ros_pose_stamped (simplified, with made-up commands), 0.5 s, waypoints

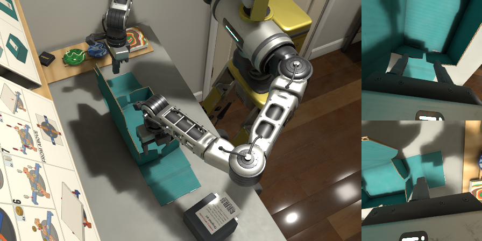R 443 -203 130, 18 5 -98, 4 -100 -5, 0. L 428 126 87, 3 -1 -100, -100 -4 -3, 65. Base. Camera 604 644 1037, -25 -50 -83, -90 43 2
right_pose: {position: {x: 0.4434, y: -0.2031, z: 0.1303}, orientation: {x: -0.996, y: -0.016, z: -0.090, w: 0.025}}
right_gripper: {position: 0.0000}
left_pose: {position: {x: 0.4282, y: 0.1264, z: 0.0867}, orientation: {x: -0.721, y: 0.692, z: -0.014, w: 0.008}}
left_gripper: {position: 0.0654}
base: {forward: 0.0000, left: 0.0000, turn_left: 0.000}

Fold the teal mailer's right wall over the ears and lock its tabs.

right_pose: {position: {x: 0.4574, y: -0.2890, z: 0.0432}, orientation: {x: -1.000, y: -0.020, z: -0.004, w: 0.004}}
left_pose: {position: {x: 0.4263, y: 0.1277, z: 0.0704}, orientation: {x: -0.722, y: 0.692, z: -0.003, w: 0.001}}
left_gripper: {position: 0.0683}
